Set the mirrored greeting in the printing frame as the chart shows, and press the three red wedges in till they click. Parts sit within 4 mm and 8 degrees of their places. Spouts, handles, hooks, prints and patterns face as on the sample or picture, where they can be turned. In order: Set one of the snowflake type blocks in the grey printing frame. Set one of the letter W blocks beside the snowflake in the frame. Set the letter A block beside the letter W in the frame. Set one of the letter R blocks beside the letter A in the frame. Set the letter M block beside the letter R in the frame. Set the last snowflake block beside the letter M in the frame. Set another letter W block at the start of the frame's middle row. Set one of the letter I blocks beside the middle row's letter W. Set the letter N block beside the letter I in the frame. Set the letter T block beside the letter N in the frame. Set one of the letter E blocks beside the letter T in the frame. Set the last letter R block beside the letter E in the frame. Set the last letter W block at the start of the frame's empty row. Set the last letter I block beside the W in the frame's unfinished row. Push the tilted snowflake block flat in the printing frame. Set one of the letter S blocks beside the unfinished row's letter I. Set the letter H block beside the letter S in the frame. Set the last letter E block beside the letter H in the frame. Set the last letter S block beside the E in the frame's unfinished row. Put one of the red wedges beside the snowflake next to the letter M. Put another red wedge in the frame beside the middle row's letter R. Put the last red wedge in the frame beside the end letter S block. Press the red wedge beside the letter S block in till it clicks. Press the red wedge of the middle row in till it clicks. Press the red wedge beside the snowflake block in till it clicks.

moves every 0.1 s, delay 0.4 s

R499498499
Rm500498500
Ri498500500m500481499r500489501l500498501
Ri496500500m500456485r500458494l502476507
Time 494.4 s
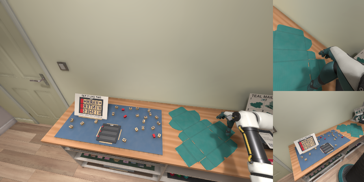C539 R633644343500600500517500599096t515488623i521606624m504606625r487607622l472604602e596612249 E509539

Ri495500500m502444462r502436467l506446496
Rm502457456r503447447l507438468
Ri498500500m502481467r502475452l504461454
Rm501495486l501487464
Rm500498493l501500485
Rm500500495r500500498l501500497
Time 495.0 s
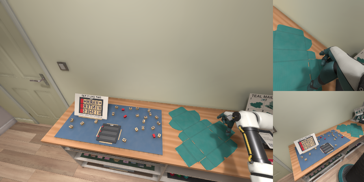C539 R633644343500600500517500599074t515488623i516605624m505548592r489544593l477552599e596612249 E509539

Rl501500498 B500500502
B499500508
Rl500500498 B499499516
Rl500500498 B498498524
B497498532
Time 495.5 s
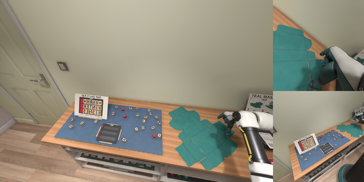C539 R633644343500600500516500599072t515488623i516605624m506544574r490540567l479539563e596612249 E509539

B496498540
B496498547
B496497553
B495497560
B494496566
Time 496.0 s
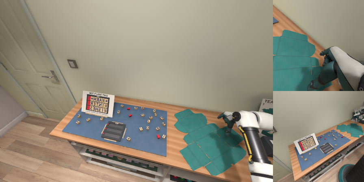C539 R633645343500600500516500599072t515488623i516605624m506544574r490540567l478539560e596612249 E509539

B494496569
B494495573
B494495577
B493495581
B493496583
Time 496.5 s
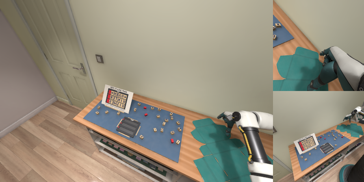C539 R634644343500600500516500599072t515488623i516605624m506544574r490540567l478539560e597612246 E509539

B493495585
B493495583
B493495584
B494495582
B494495580
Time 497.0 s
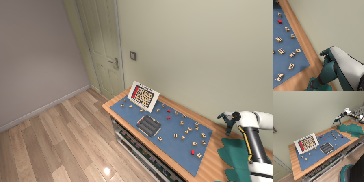C539 R633644343500600500516500599072t515488623i516605624m506544574r490540567l478539560e597612246 E509539

B493496578
B493496575
B494496569
B495496565
B495497558
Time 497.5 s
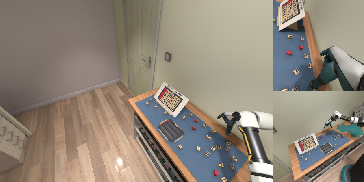C539 R633645343500600500516500599072t515488623i516605624m506544574r490540567l478539560e597612246 E509539

B496497553
B496497546
B497498539
B497499531
B498499523
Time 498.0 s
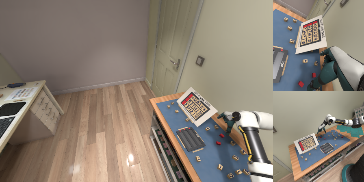C539 R633645343500600500516500599072t515488623i516605624m506544574r490540567l478539560e597612247 E509539

B499499516
B499499508
hold
hold
hold
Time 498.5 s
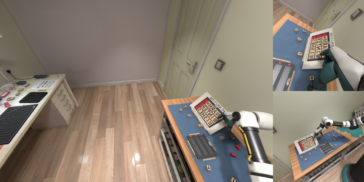C539 R633644343500600500516500599072t515488623i516605624m506544574r490540567l478539560e597612249 E509539

hold
hold
E489503
E465508
E431516
E398523
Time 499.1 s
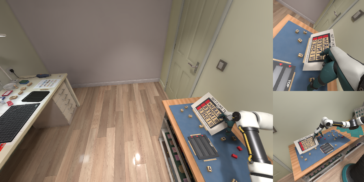C539 R633644343500600500516500599072t515488623i516605624m506544574r490540567l478539560e596612249 E509539

E373529
E363532
E365531
E383527
E414520
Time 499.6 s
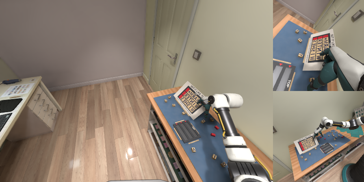C544 R593643379500600500486500599072t515488623i516605624m506544574r490540567l478539560e586610278 E492543

E450512
hold
hold
hold
hold
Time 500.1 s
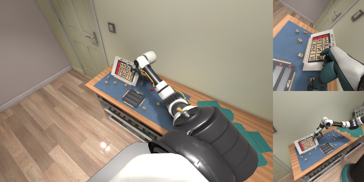C552 R487640407500600500431500572072t515488623i516605624m506544574r490540567l478539560e541607321 E456551

hold
hold
R514503499500507500500t500508501i499493501
R530508499500515500500t500512501i499489501
R547514498500523500500t500512501i500488501
R555516498500527500500t500513500i500487500
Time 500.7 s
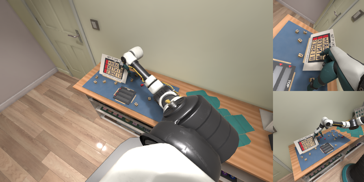C553 R479640407500600500427500569072t515488623i516605624m506544574r490540567l478539560e536607323 E453552

R560519499500530500500t500513500i500487500
R560519499500531500500t500513500i500487500
R561519499500531500500t500513500i500487500
R561519499501531500500t500511500i500488500
R562520499500532499500t500509500i500495500
